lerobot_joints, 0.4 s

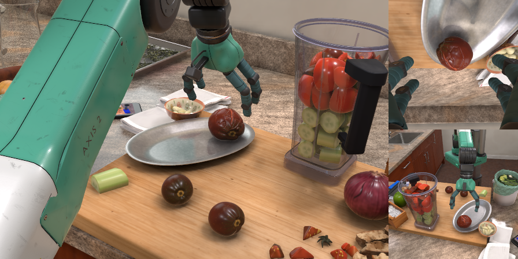R joints -59 53 55 -6 51 -74, 448 608 1054, 26 27 -93, -72 70 0, 106, tips 18 -61 147, 18 61 146, -18 61 146, -18 -61 146. Torso joints 847. Camera 170 -262 1455, 22 86 -46, 97 -23 4
{"j1.pos": -59.2, "j2.pos": 52.7, "j3.pos": 54.7, "j4.pos": -6.3, "j5.pos": 51.4, "j6.pos": -73.5, "grip.pos": 84, "thumb_x.pos": 18.4, "thumb_y.pos": -61.3, "thumb_z.pos": 146.8, "index_x.pos": 18.4, "index_y.pos": 60.5, "index_z.pos": 146.5, "middle_x.pos": -18.4, "middle_y.pos": 60.5, "middle_z.pos": 146.5, "ring_x.pos": -18.4, "ring_y.pos": -60.5, "ring_z.pos": 146.5, "t1.pos": 847.1}

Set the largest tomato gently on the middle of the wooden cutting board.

{"j1.pos": -59.1, "j2.pos": 55.7, "j3.pos": 52.6, "j4.pos": -6.4, "j5.pos": 50.6, "j6.pos": -73.5, "grip.pos": 72, "thumb_x.pos": 18.4, "thumb_y.pos": -55.3, "thumb_z.pos": 146.8, "index_x.pos": 18.4, "index_y.pos": 51.1, "index_z.pos": 146.4, "middle_x.pos": -18.4, "middle_y.pos": 51.1, "middle_z.pos": 146.4, "ring_x.pos": -18.4, "ring_y.pos": -51.2, "ring_z.pos": 146.4, "t1.pos": 847.1}
